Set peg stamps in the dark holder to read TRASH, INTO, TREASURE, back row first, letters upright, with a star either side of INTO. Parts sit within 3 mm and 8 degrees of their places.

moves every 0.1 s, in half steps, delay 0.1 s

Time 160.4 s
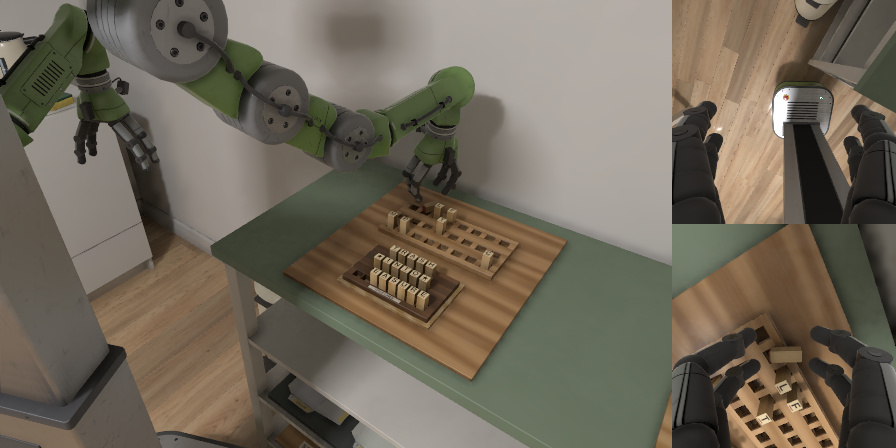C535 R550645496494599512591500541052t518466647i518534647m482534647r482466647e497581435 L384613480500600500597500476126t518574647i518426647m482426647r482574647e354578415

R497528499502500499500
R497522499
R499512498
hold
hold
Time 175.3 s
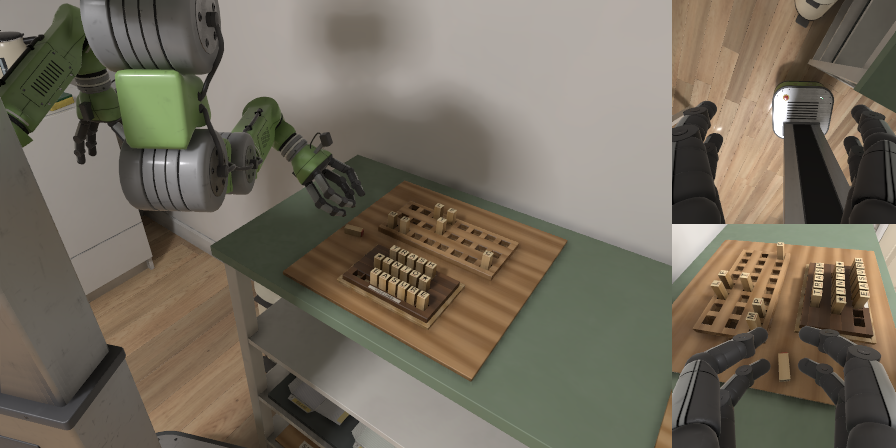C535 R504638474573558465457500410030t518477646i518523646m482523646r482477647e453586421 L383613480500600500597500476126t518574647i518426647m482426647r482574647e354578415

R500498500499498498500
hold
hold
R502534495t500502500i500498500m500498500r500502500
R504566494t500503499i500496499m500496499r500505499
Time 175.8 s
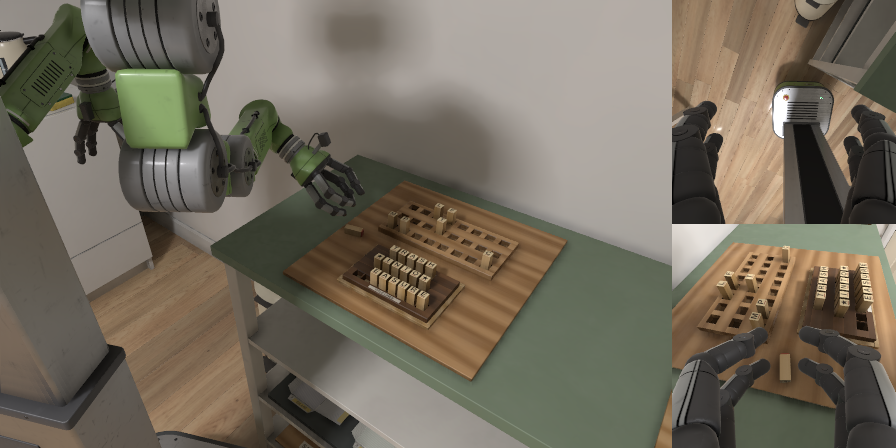C535 R504638475574557465458500409030t518477646i518523646m482523646r482477647e452586421 L383613481500600500597500476126t518574647i518426647m482426647r482574647e354578415

R502568495t500501500i500498500m500499500r500502500
R499546498t500502500i500496499m500496499r500504499
R499530498t500506499i500491498m500491498r500508498
R499520498t500500501i500501501m500501501r500499501
R499510498t500498501
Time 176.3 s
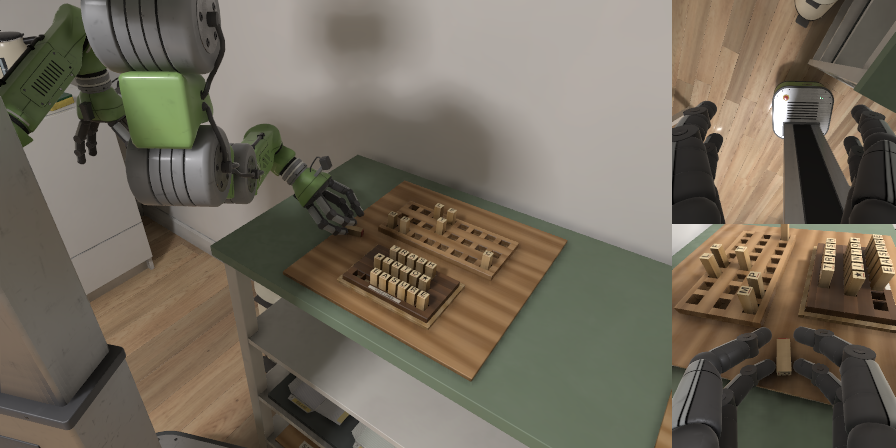C535 R505652474574557465457500410017t518482646i518516645m482516645r482484645e453591423 L383613481500600500597500476126t518574647i518426647m482426647r482574647e354578415

Rr500495501
hold
Ri500501500m500501500r500498500
R501500497t500503500i500497500m500497500r500503500
Rt500506500i500494500m500495500r500504500
Rr500505500
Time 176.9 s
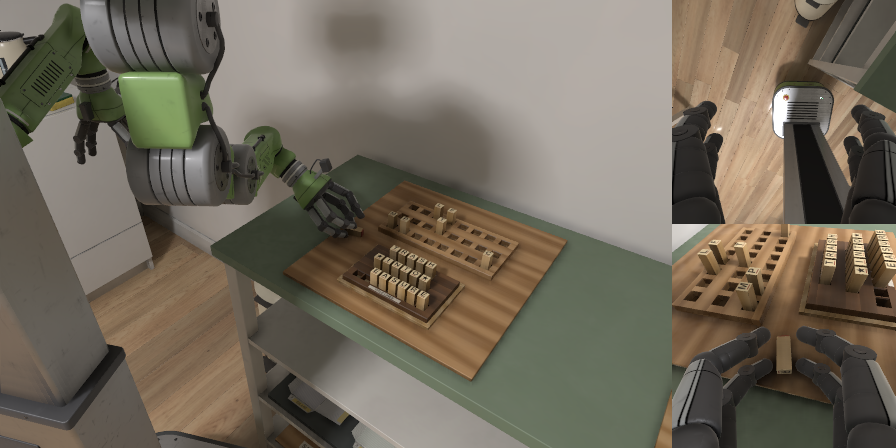C535 R505652474574557465458500409022t518481647i518519647m482520647r482480646e453591423 L383613481500600500597500476126t518574647i518426647m482426647r482574647e354578415

Rt500506500i500494500m500495500r500505500
Rt500506500i500494500m500494500r500505500
Rt500506500i500494500m500494500r500505500
Rt500506500i500494500m500497500r500502500
Rt500506500i500494500m500499499r500500499
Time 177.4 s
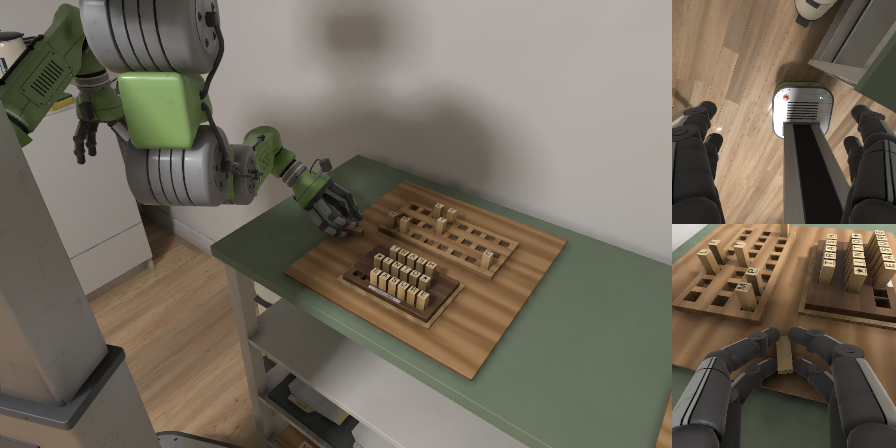C535 R505652474574557465458500409002t518491647i518510647m482515648r482486647e453591423 L383613480500600500597500476126t518574647i518426647m482426647r482574647e354578415

Rt500501499i500498499m500495498r500503499
Rt500503498i500494497m500490496r500508497
Rt500507496i500489494m500484494r500514495
Rt500510495i500485492m500480492r500518492
Rt500503498i500495497m500490497r500509497
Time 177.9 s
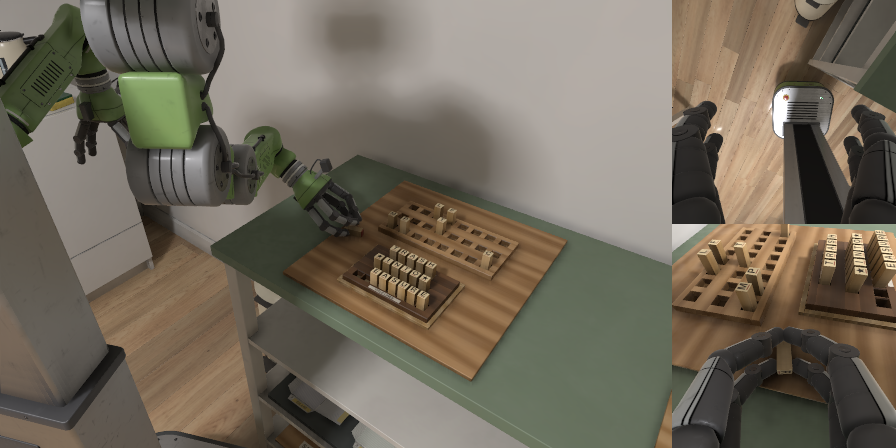C535 R505652474574557465458500409000t518494646i518506646m482513647r482486646e453591423 L383613481500600500597500476126t518574647i518426647m482426647r482574647e354578415

Rt500501499i500498499m500494498r500506498
R499498498t500500499
R499494498i500498499
R499482498
R502450499t500502500i500497499m500493498
R501418497
R499400498
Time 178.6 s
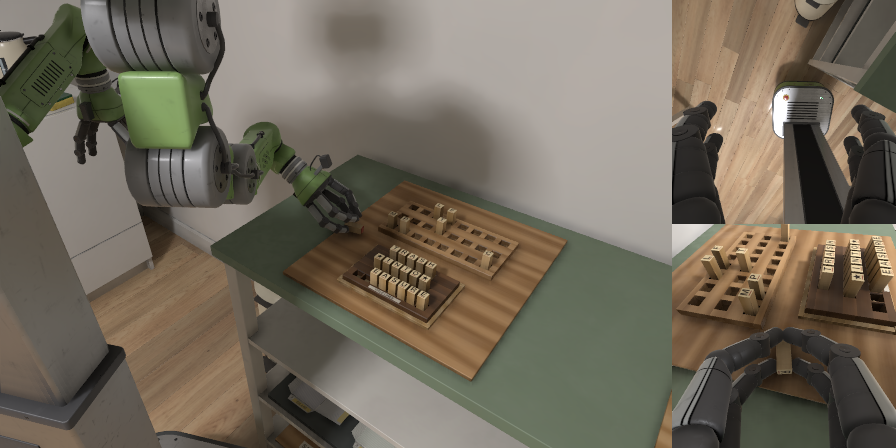C535 R505646474574557465458500409000t518493646i518506645m482514647r482486647e453589421 L383613481500600500597500476126t518574647i518426647m482426647r482574647e354578415

R499404498501504502500
R505436502503516507500
R511474504507526514500
R514496507510532517500
R513500505513534518500
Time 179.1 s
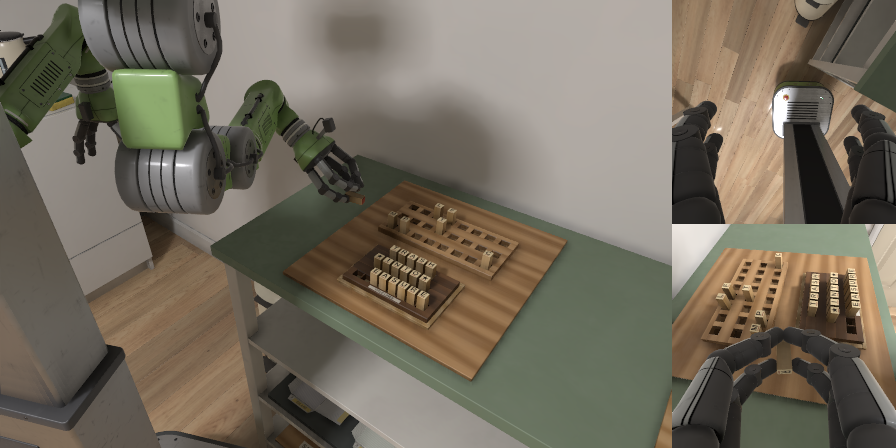C535 R506630474565564459447500415000t518493646i518506646m482514647r482486647e455581425 L383613480500600500597500476126t518574647i518426647m482426647r482574647e354578415

R512500503514534515500
R510498502515534517500
R510496502517532516500
R510498502516532515500
R510500502518532514500
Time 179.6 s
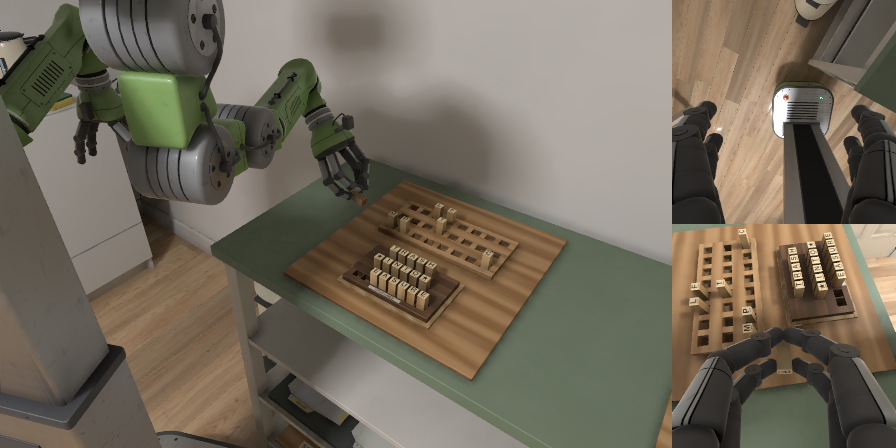C535 R508630476544576453426500432000t518493646i518506646m482514647r482486647e461578431 L383613480500600500597500476126t518574647i518426647m482426647r482574647e354578415

R511500504519534513500e528488511
R510500502519534513500e525486506
R509500500519532511500e523486502
R507500501520532508500e520492495
R507498501521532508500
